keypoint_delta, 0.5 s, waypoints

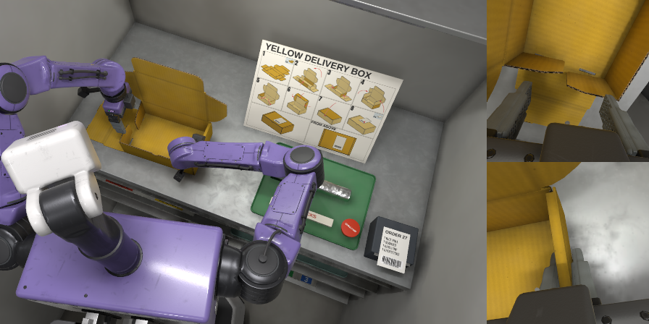R -94 1157 594, 19 83 52, 94 0 -33, 13. L -334 1080 656, 0 100 0, -18 0 -98, 86. Base. Camera 1186, 3 91 42, 100 -3 0

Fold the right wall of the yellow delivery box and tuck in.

R549503483508497501496497505 L468494489526500577475500419 B500500499
